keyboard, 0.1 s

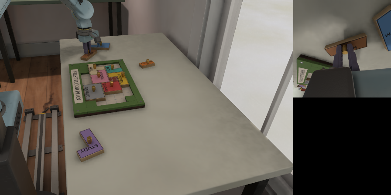R -273 508 1127, 0 100 1, 47 -1 88, 12. Base. Camera 537, 2 57 82, 100 -4 0

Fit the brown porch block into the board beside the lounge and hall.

> r4 x12
